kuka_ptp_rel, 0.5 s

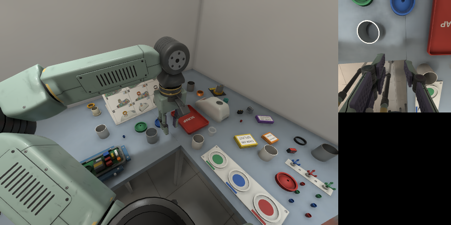R joints -48 113 63 126 56 96 84, 524 -129 116, 0 1 -100, 18 -98 -1, 34. Torso joints 583. Base. Camera 234 -27 468, 69 -24 -68, -32 -95 0

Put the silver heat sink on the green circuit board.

PTP_REL {A1 26.73, A2 2.09, A3 8.38, A4 -16.89, A5 4.53, A6 1.35, A7 -5.30}
SET_torso({t1 -1.4})
